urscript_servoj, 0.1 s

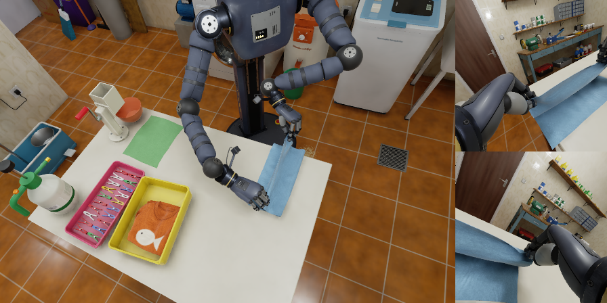R joints 35 36 -21 67 91 -44 -50, 692 -279 963, 37 36 -86, 72 47 50, 0, tips 14 45 124, 22 50 126, 5 52 126, -12 46 122, -28 49 110. L joints 72 1 -111 104 10 -107 143, 489 -74 963, 52 -20 -83, -79 -47 -38, 0, tips 15 -43 124, 22 -52 126, 3 -44 124, -13 -47 122, -28 -49 109. Torso joints 776. Base. Camera 1020 -430 1879, -53 9 -84, 36 93 -12
servoj([0.6191, 0.6238, -0.3738, 1.1772, 1.5899, -0.7658, -0.8794]) # right
rq_move(255) # right
set_thumb([0.014, 0.045, 0.124]) # right
set_index([0.022, 0.050, 0.126]) # right
set_middle([0.005, 0.052, 0.126]) # right
set_ring([-0.012, 0.046, 0.122]) # right
set_little([-0.028, 0.049, 0.110]) # right
servoj([1.2634, 0.0224, -1.9396, 1.8214, 0.1805, -1.8648, 2.4997]) # left
rq_move(255) # left
set_thumb([0.015, -0.043, 0.124]) # left
set_index([0.022, -0.052, 0.126]) # left
set_middle([0.003, -0.044, 0.124]) # left
set_ring([-0.013, -0.047, 0.122]) # left
set_little([-0.028, -0.049, 0.109]) # left
set_torso([0.776])
set_base([0.000, 0.000, 0.0000])

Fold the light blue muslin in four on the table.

servoj([0.5764, 0.6292, -0.3587, 1.1554, 1.6622, -0.7507, -0.9722]) # right
set_thumb([0.020, 0.077, 0.106]) # right
set_index([0.019, 0.030, 0.116]) # right
set_middle([0.005, 0.041, 0.120]) # right
servoj([1.2111, -0.0399, -1.9913, 1.7522, 0.1183, -1.9069, 2.4970]) # left
set_thumb([0.020, -0.077, 0.105]) # left
set_index([0.018, -0.029, 0.115]) # left
set_middle([0.005, -0.037, 0.119]) # left
set_torso([0.777])
set_base([0.000, 0.000, -0.0001])
